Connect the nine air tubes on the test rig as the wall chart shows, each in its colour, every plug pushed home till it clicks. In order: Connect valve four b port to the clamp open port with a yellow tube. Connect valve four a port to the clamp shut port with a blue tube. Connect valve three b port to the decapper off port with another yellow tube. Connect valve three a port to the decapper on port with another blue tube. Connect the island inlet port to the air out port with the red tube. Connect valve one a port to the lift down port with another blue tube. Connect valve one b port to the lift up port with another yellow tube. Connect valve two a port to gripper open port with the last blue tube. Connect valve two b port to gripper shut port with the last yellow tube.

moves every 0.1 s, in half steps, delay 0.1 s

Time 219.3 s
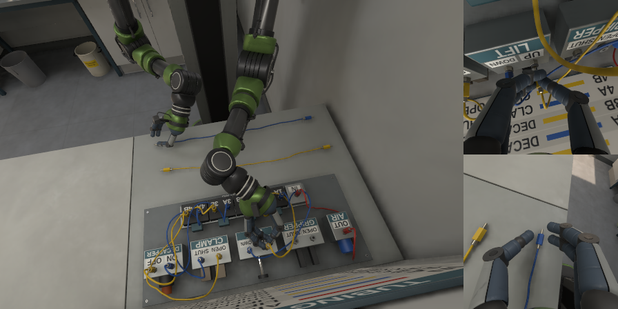C561 R421665360427567487458470585021t500480645i512518646m488519646e396631445 L512655271524570433596471504000t500504643i512500643m488487647e508619390

L501514502
L501514502t500485492i500509495m500522489
L501514502t500481489i500512493m500525487
Lt500478486i500515491m500527485
Lt500475483i500517489m500529484
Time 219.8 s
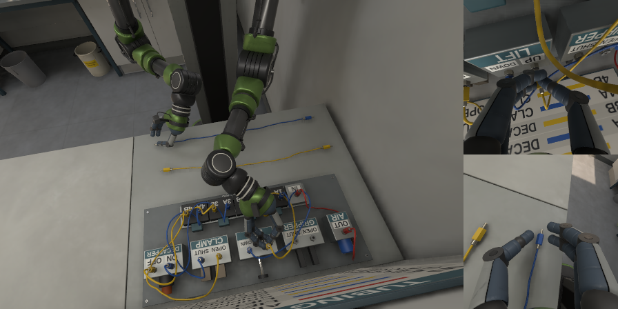C561 R421665360427567487458470585021t500480645i512518646m488519646e396631445 L512657271524569432596471505000t500504643i512502643m488488646e508619390

Lt500472480i500519488m500532482
Lt500470478i500519487m500533481
hold
Lt500470477m500531483
hold
L501510502
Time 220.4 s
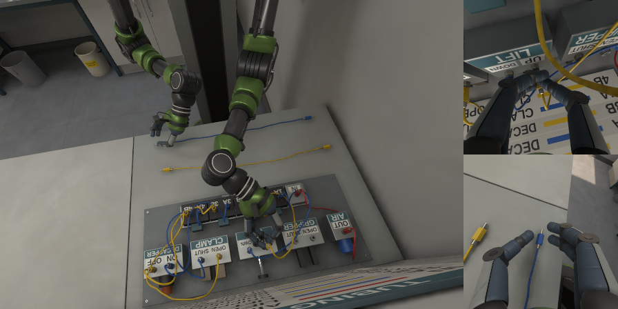C561 R421665360427567487458470585021t500480645i512518646m488519646e396631445 L512657271524569432596471505000t500504642i512504642m488488646e508619390

L501512502
L501514502
L501514502
L501516502
L501518502
